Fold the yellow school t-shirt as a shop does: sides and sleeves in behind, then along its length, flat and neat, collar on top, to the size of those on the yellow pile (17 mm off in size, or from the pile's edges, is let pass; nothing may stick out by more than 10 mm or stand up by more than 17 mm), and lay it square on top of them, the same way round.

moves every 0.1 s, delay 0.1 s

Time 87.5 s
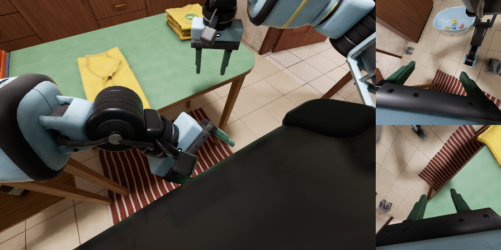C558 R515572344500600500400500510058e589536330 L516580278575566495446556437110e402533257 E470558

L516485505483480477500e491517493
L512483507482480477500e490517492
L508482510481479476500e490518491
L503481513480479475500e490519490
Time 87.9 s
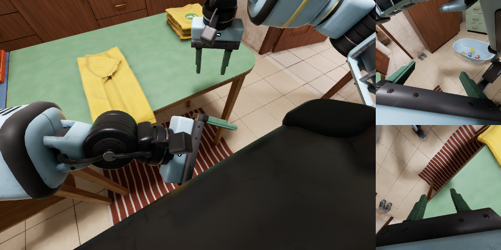C558 R516571344500600500400500510058e589536330 L521573281593536507489546412110e398540253 E470558

L498482515479479475500e491519490
L493484517479479475500e491519489
L488485518479480474500e492518489
L482488521479480474500e491518488
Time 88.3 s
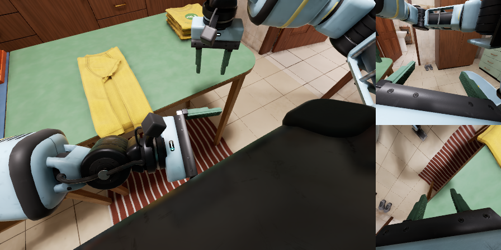C558 R515571344500600500400500510058e589536330 L519565289595506531530510405110e394548249 E470558

L477490521479480474500e493518488
L472494521479480474500e494517488
L468498520480480474500e493517487
L464502517482480474500e494516487
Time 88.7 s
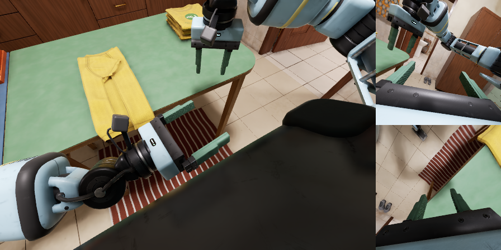C558 R515572344500600500400500510058e589536330 L507562298579486560552464422110e391555243 E470558

L461506515483480475500e495515488
L460508513484481475500e495514488
L458512510486481476500e496514488
L457514506487481477500e496513487
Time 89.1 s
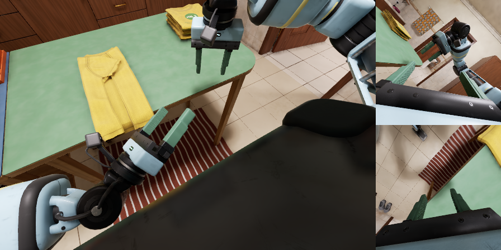C558 R515571344500600500400500510058e589536330 L489566304551479584550428452110e388561237 E470558

L458516502488482479500e496511488
L459517499490482480500e497511489
L460518497491482481500e498512489
L462518494492483483500e498510489
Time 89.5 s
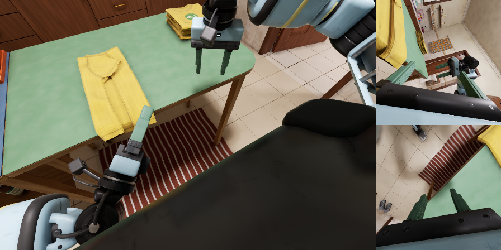C558 R515572344500600500400500510058e589536330 L470574304519483597533408478110e386566232 E470558

L464518491493484485500e498509490
L467517490495485486500e499508491
L470516489495485488500e499507492
L473514488496487489500e499506493
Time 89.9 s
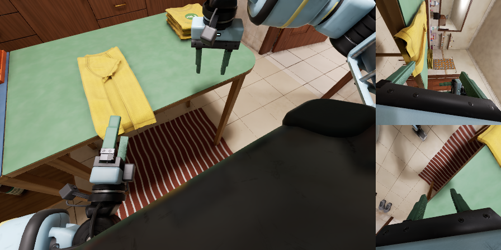C558 R515572344500600500400500510058e589536330 L455581300494492599516402493110e385569227 E470558

L477513488497488491500e499506494
L480511489498489493500e499505495
L483509490498491494500e500504495
L486508491498493495500e499503495
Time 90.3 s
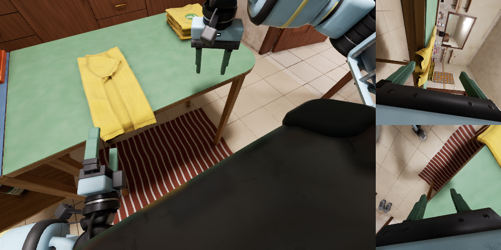C558 R515572344500600500400500510058e589536330 L446586295477497597505400498110e385571225 E470558

L490506493499495496500e500502497
L493504495499496497500e500502498
L496502497e501501499
hold
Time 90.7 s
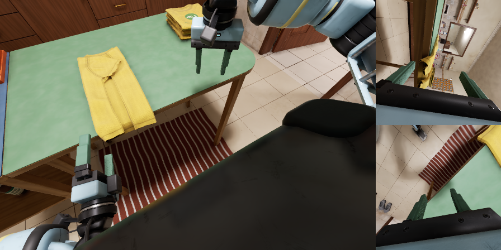C558 R515572344500600500400500510058e589536330 L443588292471500596500400500110e385572223 E470558

hold
hold
R498500499501497499500
R495501497502494499500
R494501496502492499500
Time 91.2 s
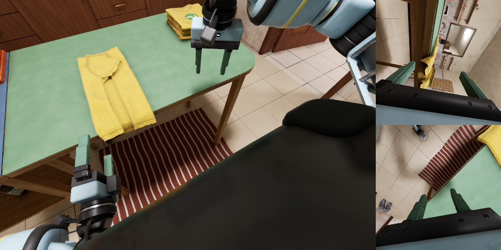C558 R515572343500600501400500507058e588536331 L443588292471500596500400500110e384572223 E470558

R494501497503491499500
R493501497503491498500
R493501496503490498500e494494502
R492502496503489498500e493490502
